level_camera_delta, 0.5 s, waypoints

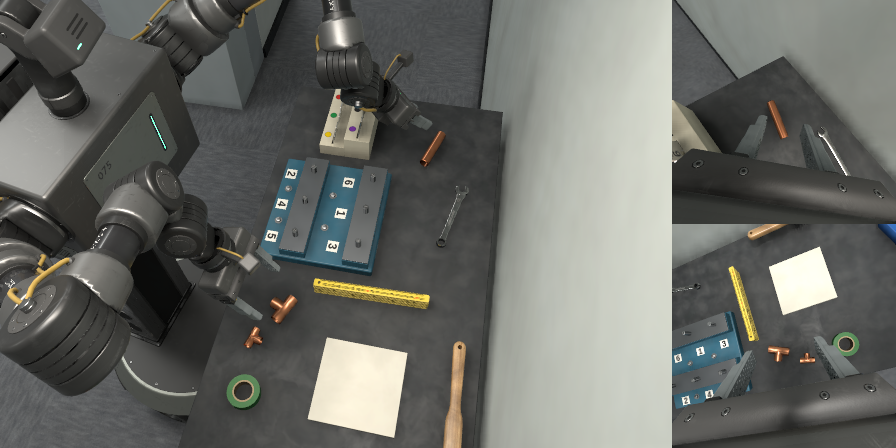R -162 892 424, 44 89 -8, -29 6 -96, 81. L 140 933 849, 61 75 27, 46 -6 -88, 47. Base. Camera 1083, -3 85 53, 100 4 0

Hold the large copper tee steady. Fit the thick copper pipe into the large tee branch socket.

R509588546510536532500 L521547492487437522500 B500500500
